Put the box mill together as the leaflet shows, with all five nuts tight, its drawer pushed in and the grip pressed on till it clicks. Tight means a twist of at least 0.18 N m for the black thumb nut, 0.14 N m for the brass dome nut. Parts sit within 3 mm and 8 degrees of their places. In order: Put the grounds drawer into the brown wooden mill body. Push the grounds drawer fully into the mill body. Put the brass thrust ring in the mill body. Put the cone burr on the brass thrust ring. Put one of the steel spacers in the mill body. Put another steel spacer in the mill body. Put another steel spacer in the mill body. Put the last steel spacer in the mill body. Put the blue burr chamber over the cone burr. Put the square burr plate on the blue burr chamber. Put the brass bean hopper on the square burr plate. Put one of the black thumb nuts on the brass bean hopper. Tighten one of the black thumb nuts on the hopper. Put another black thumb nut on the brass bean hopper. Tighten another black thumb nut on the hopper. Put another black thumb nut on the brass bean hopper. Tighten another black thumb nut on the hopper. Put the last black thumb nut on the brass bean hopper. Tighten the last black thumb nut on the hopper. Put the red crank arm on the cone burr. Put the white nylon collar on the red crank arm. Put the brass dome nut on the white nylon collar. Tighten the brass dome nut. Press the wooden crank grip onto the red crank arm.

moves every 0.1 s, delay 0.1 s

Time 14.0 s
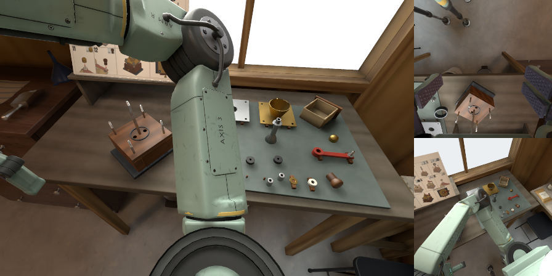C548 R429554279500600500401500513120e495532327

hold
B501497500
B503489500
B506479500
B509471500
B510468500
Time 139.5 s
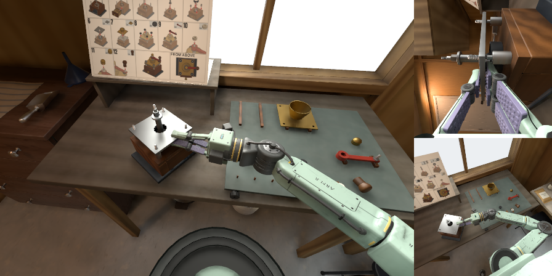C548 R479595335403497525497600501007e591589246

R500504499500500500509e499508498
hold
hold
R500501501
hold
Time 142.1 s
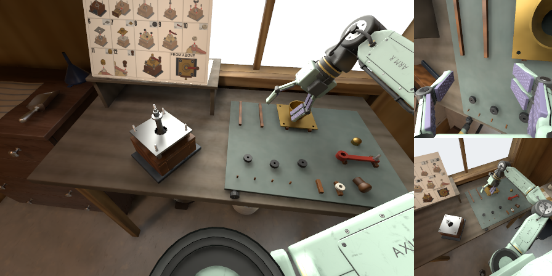C548 R564594369462592506591538483092e580546278

R545498531496498474500
R539503526497499477500
R526511518498499483500
R513518510500499491500
R505515505501500496500
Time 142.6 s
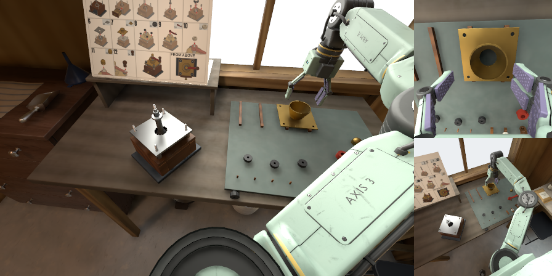C548 R583596382498600499599502485092e572544293

R501505501500500498500
R500499501
hold
hold
R499505500
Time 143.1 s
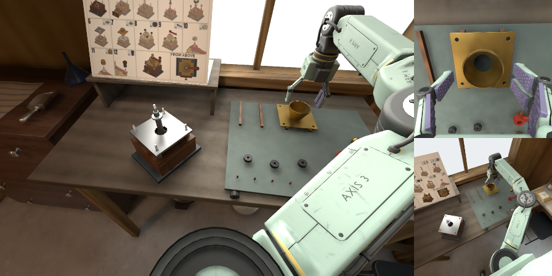C548 R584599383500600499599500485092e572544294

R499509500
R500513500
R501514500
R501513500
R500511500
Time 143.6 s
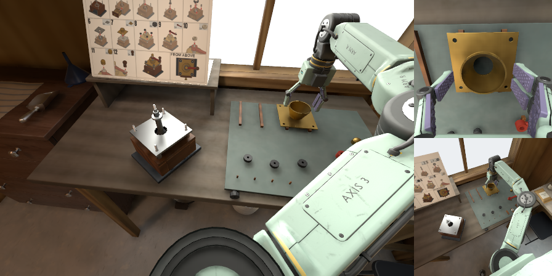C548 R584604383500600499599500485092e573546293

hold
R500502499
hold
R500500500
R500500501501500500460
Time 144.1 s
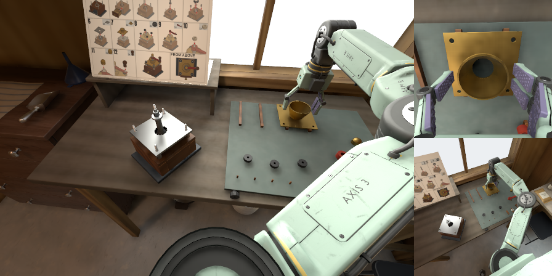C548 R584606382500600500599500485092e574547293

R500500500500500500460
R500500500500500500460
R500500500500500500460
R500500500500500500460
R500500500500500500460
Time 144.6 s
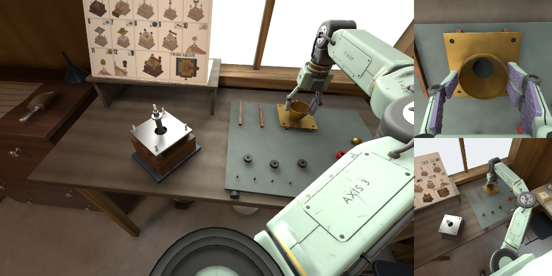C548 R584606383500600500599500485074e574547293

R500500500500500500490
R500500500500500500490
R500500500500500500490
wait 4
R486488495500497500500
R471476490500493500500e503491488
R458468486500491500500e503489486
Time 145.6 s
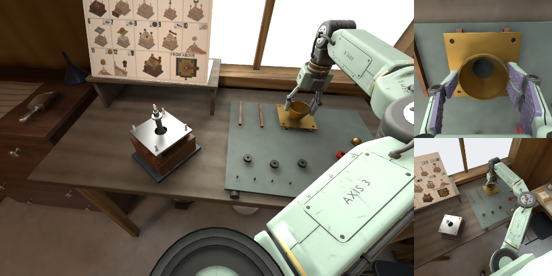C548 R580604381500600500599500488074e574545290

R455470484500490500500e505496488
R452473484500489501500e503495490
R453474484500489501500
R451474484499489501500
R450474483499488500500e498497500
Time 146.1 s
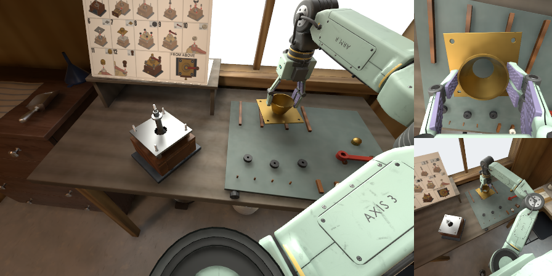C548 R556590373500600500600500507074e575540285

R451475483500489500500e499501503
R452475484500489501500e495494504
R451475483500489501500
R450475483500489500500
R451475484500489500500
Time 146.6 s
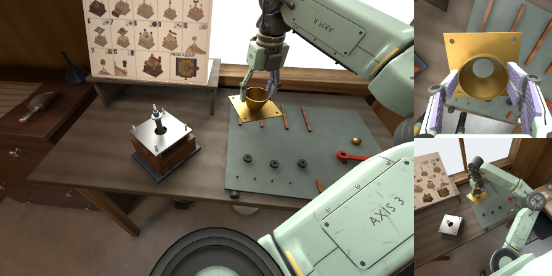C548 R531579364500600500596500527074e572536286

R450475484499488501500
R452475484499489500500e488499519
R451475483500489500500e486500521
R452476484500489500500
R452476483500489501500
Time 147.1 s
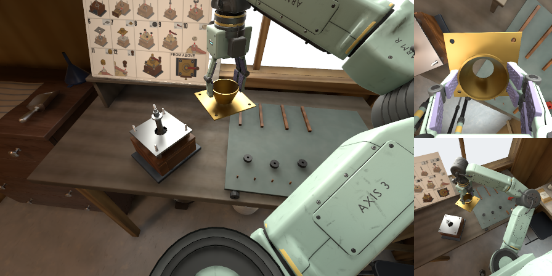C548 R503565355501600500588500547074e564532295

R451475483500489501500
R452476483500489500500e475492522
R452476484500489500500e472497527
R452477484500489501500e470494523
R457482486500490501500
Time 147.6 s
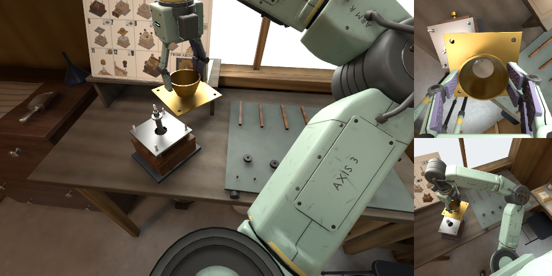C548 R481555347500600500578500562074e551528305

R463488487500491500500
R474500491500494500500
R483510494500496500500
R492516497
R497516499
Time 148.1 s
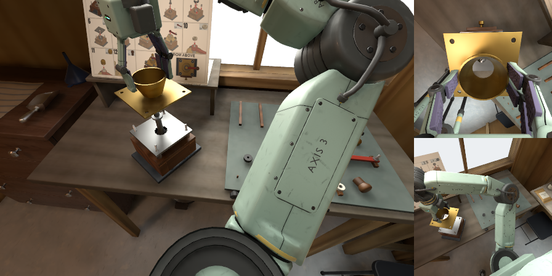C548 R465554342501600500570500571074e543526310

R500509500
hold
hold
R500498499
hold
R500502500
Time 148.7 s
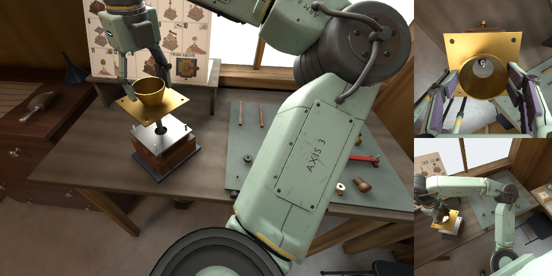C548 R465558342500600500570500571074e544527310

R500508501500500501500
R501516501
R501522500
R500525500
R500527499
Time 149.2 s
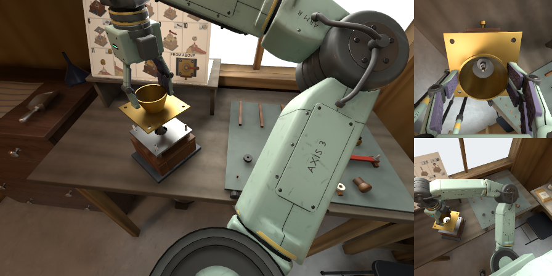C548 R465567342500600500570501571074e547532311

R500524500
R500519499
R500511500
R500503500
hold
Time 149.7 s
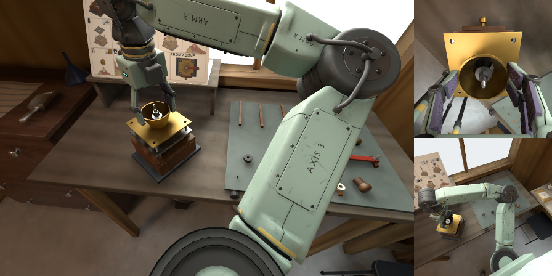C548 R465577342499600500570501571074e549535313

R500498499
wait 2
R501499500
R501500500
R500502500
R500503500
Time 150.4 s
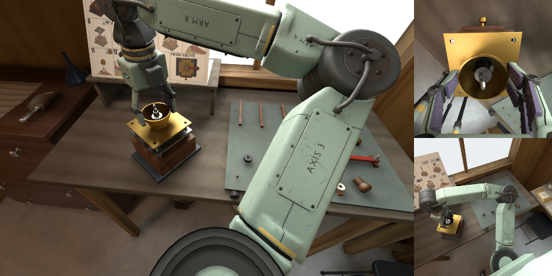C548 R465578342499600500570501571074e549536313

R500503499
R500502499
R500500500
hold
hold
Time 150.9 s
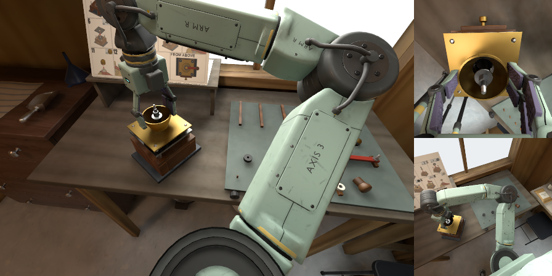C548 R465580342500600500570501571074e549536313

hold
R500502500
R500507500
R500509499
R500509499500500500514
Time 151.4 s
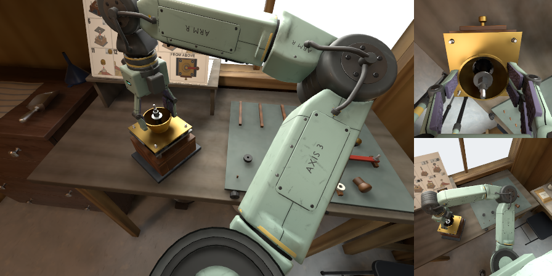C548 R465583342499600500570501571074e550537313

hold
hold
hold
hold
hold
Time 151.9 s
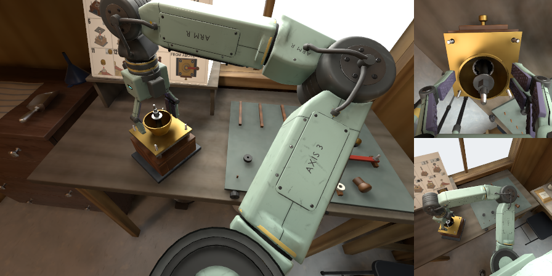C548 R465584342500600500570500571088e550538313

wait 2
R500491500
R501480500
R504468499500498500500
R508464499500496500460
R518477497500490500460
R529495496500484500460
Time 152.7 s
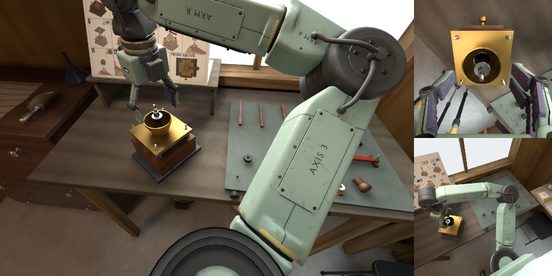C548 R468571342499600500567500574086e551534310

R540513495500479500460
R546524494500475499466
R548528493500474499500e538528476
R549529493500473499500e537517465
R549529493499473500500e535507456
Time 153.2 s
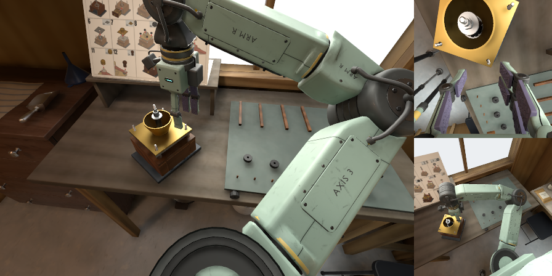C548 R490580339500600501531500595045e570547299

R548529493499473500500e531507455
R548529493500473500500e527508454
R549529493500473499500e524509454
R549528493500473499500e521513456
R547528494500474500500e517514459
